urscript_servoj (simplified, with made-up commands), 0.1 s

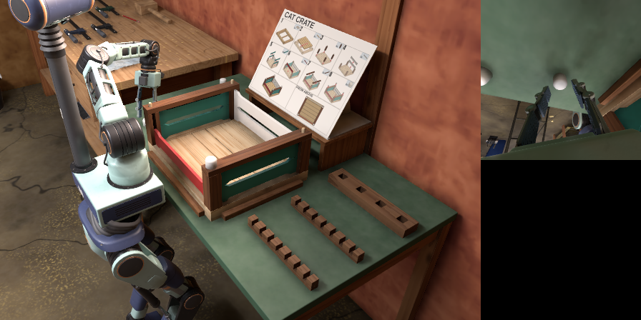R joints 92 -68 117 70 55 95 -10, 287 464 55, -27 -22 -94, 62 -78 0, 53. Torso joints 363. Base. Camera -309 -1140 1001, 46 67 -58, 83 -56 0
servoj([1.6053, -1.1846, 2.0344, 1.2134, 0.9641, 1.6563, -0.1798])
rq_move(157)
set_torso([0.363])
set_base([0.000, 0.000, 0.0000])

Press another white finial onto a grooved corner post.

servoj([1.6064, -1.2105, 2.0481, 1.2200, 0.9805, 1.6288, -0.1843])
set_base([0.000, 0.000, 0.0001])
